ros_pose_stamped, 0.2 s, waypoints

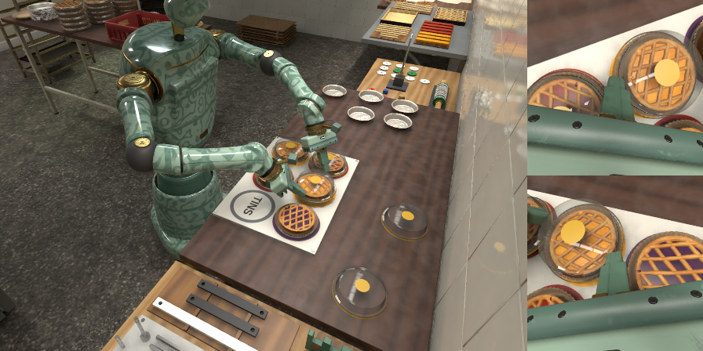R 681 -227 62, 62 35 -70, 49 -87 0, 0. L 712 -86 66, 44 -29 -85, -56 -83 -1, 0. Base. Camera 904 -953 790, -33 68 -66, 90 44 0
right_pose: {position: {x: 0.6807, y: -0.2275, z: 0.0615}, orientation: {x: -0.892, y: -0.234, z: -0.374, w: 0.097}}
right_gripper: {position: 0.0000}
left_pose: {position: {x: 0.7124, y: -0.0861, z: 0.0658}, orientation: {x: 0.919, y: -0.284, z: 0.263, w: 0.077}}
left_gripper: {position: 0.0000}
base: {forward: 0.0000, left: 0.0000, turn_left: 0.000}

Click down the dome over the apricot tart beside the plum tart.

right_pose: {position: {x: 0.6808, y: -0.2231, z: 0.0888}, orientation: {x: -0.900, y: -0.257, z: -0.349, w: 0.053}}
left_pose: {position: {x: 0.7107, y: -0.0888, z: 0.0762}, orientation: {x: 0.916, y: -0.271, z: 0.263, w: 0.135}}
left_gripper: {position: 0.0001}
base: {forward: -0.0003, left: 0.0003, turn_left: 0.000}
